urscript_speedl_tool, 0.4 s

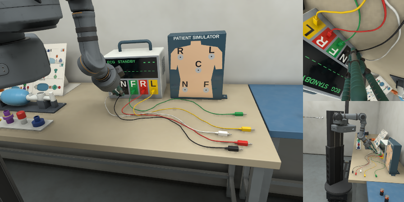R -182 368 900, 12 69 72, -11 73 -68, 15. Base. Camera 432, -4 43 90, 100 8 0

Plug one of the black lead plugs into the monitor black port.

speedl(in_tool([0.001, -0.003, 0.005, 0.00, 0.01, 0.00]), a=5)
rq_move(254)
set_base([0.000, 0.000, 0.000])
